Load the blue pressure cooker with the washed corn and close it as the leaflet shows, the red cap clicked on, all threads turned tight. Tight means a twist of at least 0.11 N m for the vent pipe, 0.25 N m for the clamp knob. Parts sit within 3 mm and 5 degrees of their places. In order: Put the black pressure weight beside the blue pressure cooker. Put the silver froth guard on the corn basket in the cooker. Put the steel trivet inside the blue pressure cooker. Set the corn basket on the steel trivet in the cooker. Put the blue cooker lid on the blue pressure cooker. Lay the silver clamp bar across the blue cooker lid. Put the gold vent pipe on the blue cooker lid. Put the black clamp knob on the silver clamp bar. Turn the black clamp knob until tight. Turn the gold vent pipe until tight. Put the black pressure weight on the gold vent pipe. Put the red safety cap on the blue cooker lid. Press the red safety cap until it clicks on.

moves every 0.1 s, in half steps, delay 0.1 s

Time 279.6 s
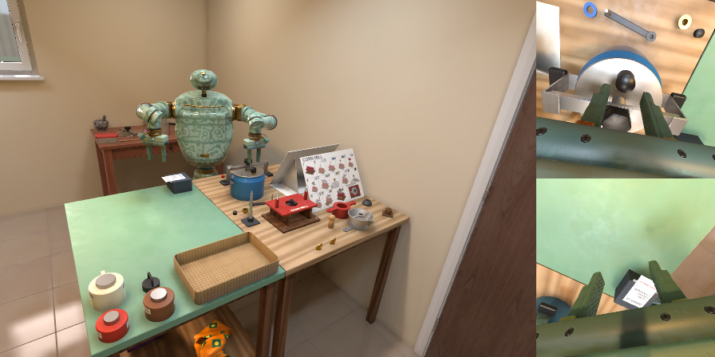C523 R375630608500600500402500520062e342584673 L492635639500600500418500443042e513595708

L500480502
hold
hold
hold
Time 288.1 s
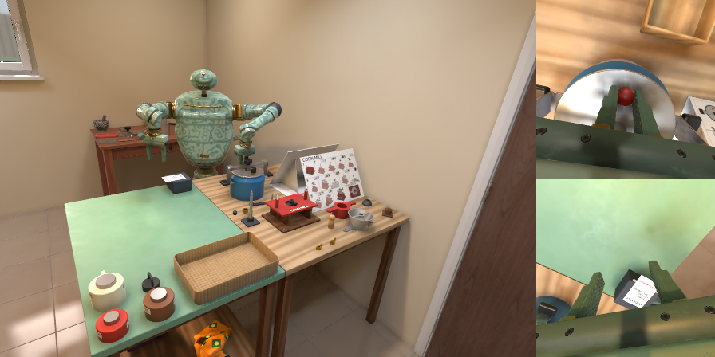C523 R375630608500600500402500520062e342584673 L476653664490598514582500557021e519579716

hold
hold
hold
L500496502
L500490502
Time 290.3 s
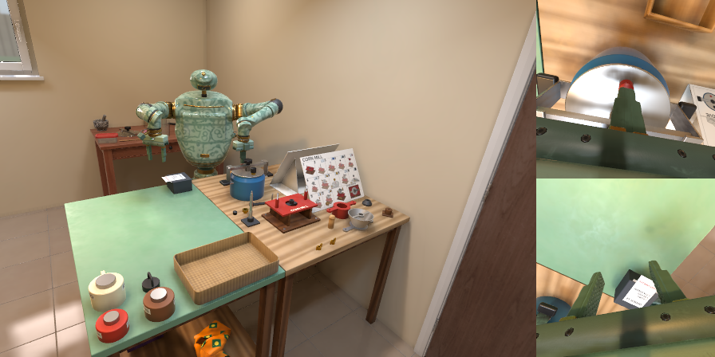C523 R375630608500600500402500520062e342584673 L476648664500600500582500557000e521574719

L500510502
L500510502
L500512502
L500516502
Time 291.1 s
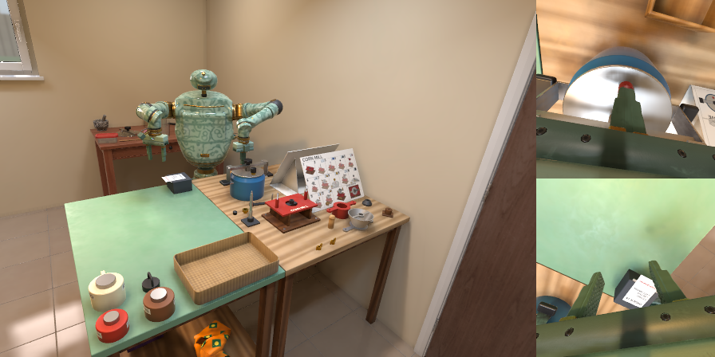C523 R375630609500600500402500520062e342584673 L476650664500600499582501557000e521575719

L500528502
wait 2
L500518502
L500508502
L500492502
L500470502
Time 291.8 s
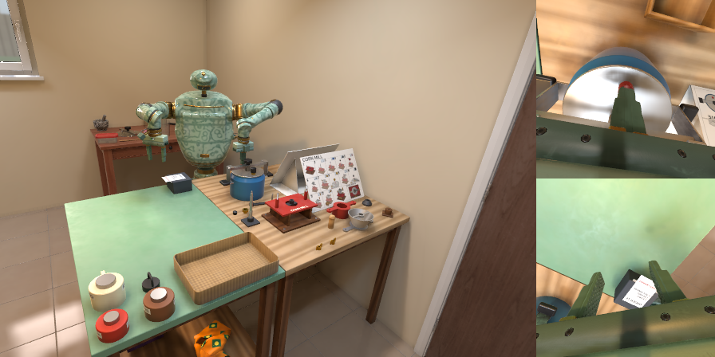C523 R375631608500600500402500520062e342584672 L476650664500600500582500557000e521575719

L498442500
L498428500
L498424500
L498430502
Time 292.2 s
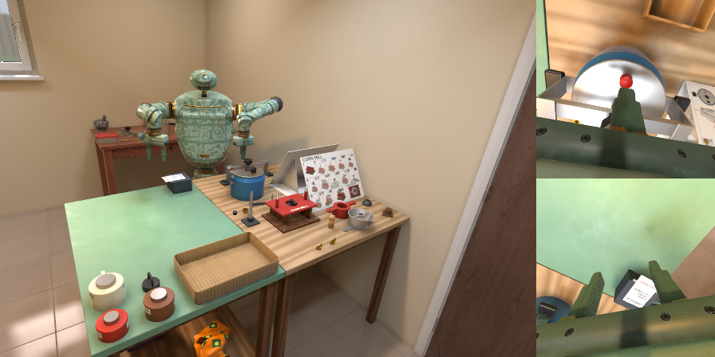C523 R375630608500600500402500520062e342584673 L476640664500600499582500557000e520570721

L500458502
hold
L500500500
hold
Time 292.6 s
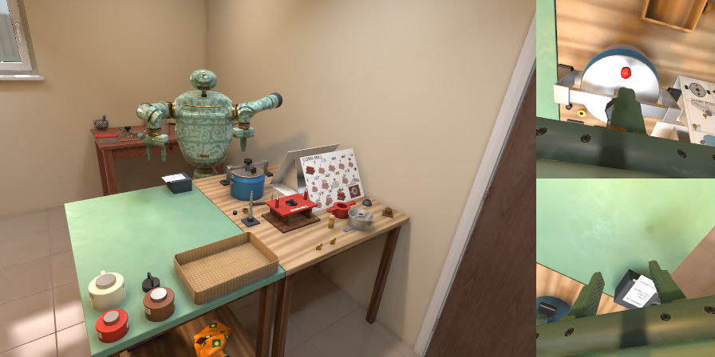C523 R375630608500600500402500520062e342584673 L476630664500600500582500557000e520565723

L500496502
L502478504
L499458506500500500540
L477446513502506500540
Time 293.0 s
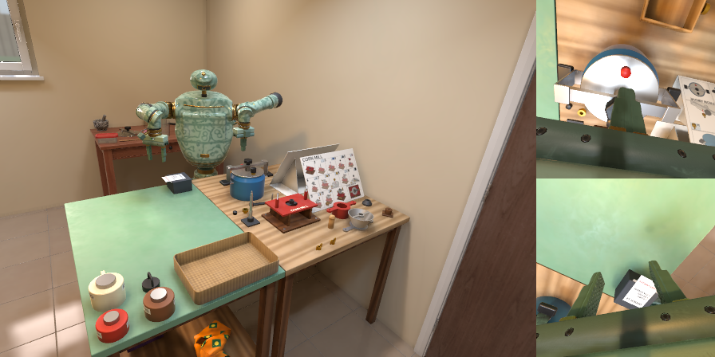C523 R375630608500600500402500520062e342584673 L477628664500600500582500557000e519565723

L450446518502514500540
L422466521500520500520
L402490521500524500500
L397512519500526500500
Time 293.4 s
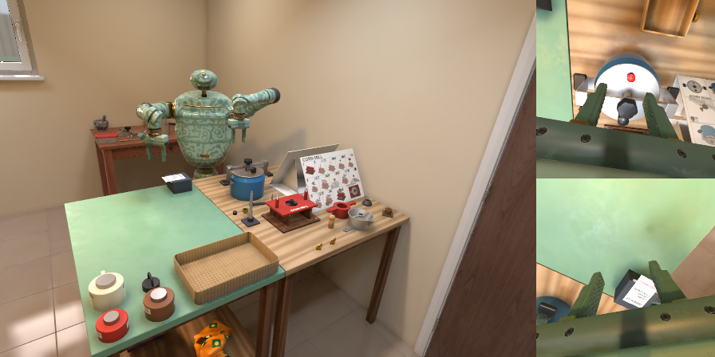C523 R375630608500600500402500520062e342584673 L469618667500600500586500551050e515558723

L401528519500526502500
L407546518500524502500
L413560518500522500500
L417570517500520500500
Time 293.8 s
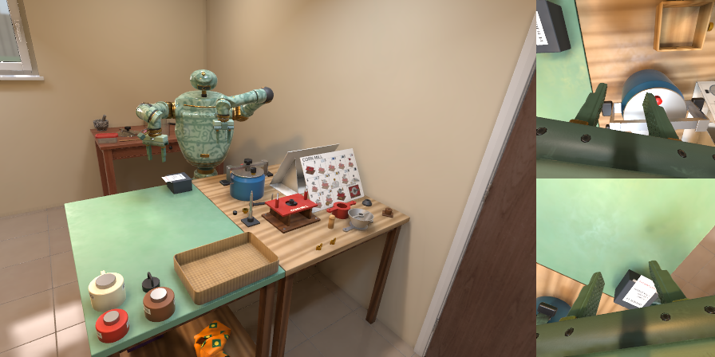C523 R375630608500600500402500520062e342584673 L445624672500600500595500532050e504558713

L425574514500518502500
L447576510498514502500
L469572507498510502500
L486556504
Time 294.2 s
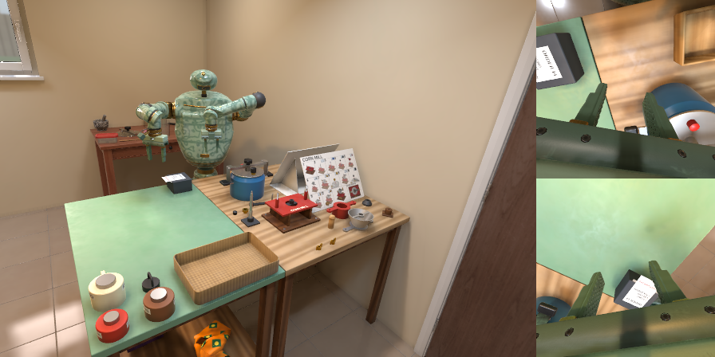C523 R375630608500600500402500520062e342584673 L430640675501600501598499518050e493565704

L496536500
L500518502
hold
hold
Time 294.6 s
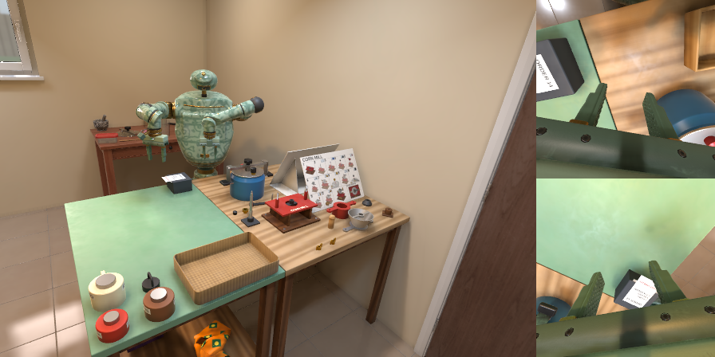C523 R375630608500600500402500520062e342584673 L428649676500600500599500516050e492570701

hold
hold
hold
hold
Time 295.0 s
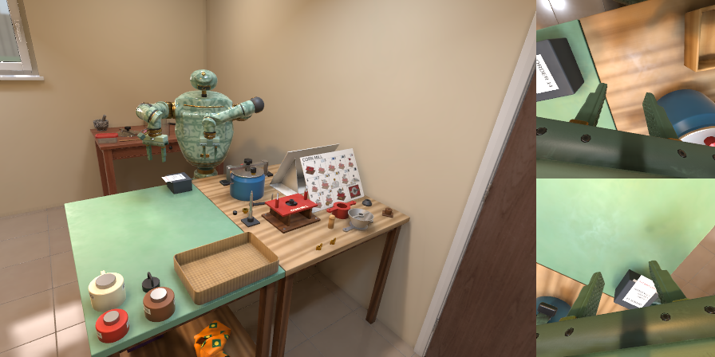C523 R375630608500600500402500520062e342584673 L428649676500600500599500516050e492570701

hold
hold
hold
hold
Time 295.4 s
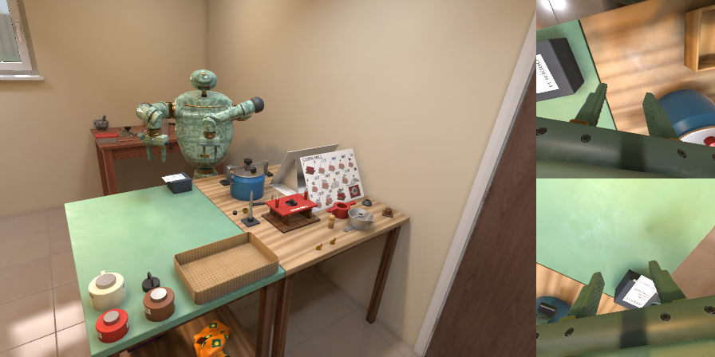C523 R375630608500600500402500520062e342584673 L428649676500600500599500516050e492570701

done
